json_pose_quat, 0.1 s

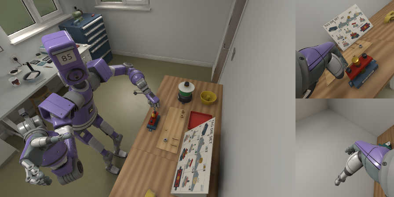R 409 -428 629, 97 20 16, 19 -98 8, 96, tips 15 -12 123, 21 106 124, 4 106 125, -13 107 122. L 469 196 116, 17 -16 -97, -92 33 -21, 0, tips 21 -44 80, 17 -47 124, 6 -44 75, -10 -40 66. Base. Camera 728 -493 1009, -28 63 -72, 94 34 -7
{"right": {"position": [0.409, -0.428, 0.629], "rotation": [0.049, -0.640, -0.092, -0.761], "gripper": 0.096, "thumb": [0.015, -0.012, 0.123], "index": [0.021, 0.106, 0.124], "middle": [0.004, 0.106, 0.125], "ring": [-0.013, 0.107, 0.122]}, "left": {"position": [0.469, 0.196, 0.116], "rotation": [0.023, -0.569, 0.814, -0.116], "gripper": 0.000, "thumb": [0.021, -0.044, 0.080], "index": [0.017, -0.047, 0.124], "middle": [0.006, -0.044, 0.075], "ring": [-0.010, -0.040, 0.066]}, "base": [0.000, 0.000, 0.000]}

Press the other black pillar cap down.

{"right": {"position": [0.410, -0.428, 0.628], "rotation": [0.049, -0.641, -0.091, -0.761]}, "left": {"position": [0.470, 0.204, 0.103], "rotation": [0.021, -0.570, 0.813, -0.116], "thumb": [0.022, -0.044, 0.080], "index": [0.017, -0.047, 0.125], "middle": [0.006, -0.043, 0.075]}}
